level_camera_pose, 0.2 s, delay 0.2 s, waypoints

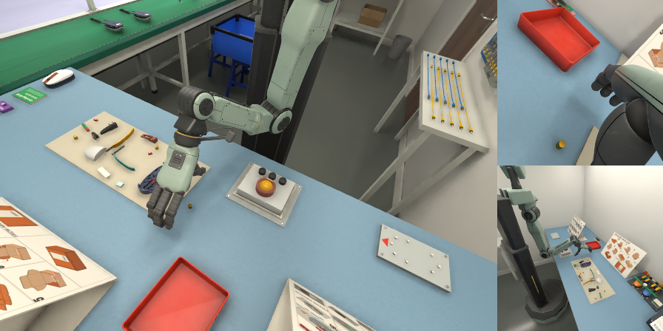R -109 569 342, 1 100 1, -35 1 -94, 115, tips 18 -40 131, 25 149 130, 5 151 130, -17 144 129. Base. Camera 621, 9 76 64, 99 -11 0
R473642335501600501465501406115t500500500i500500500m500500500r500500500 B500500500

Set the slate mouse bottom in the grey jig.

R472642336t501499497i502504498m501504499r501507498
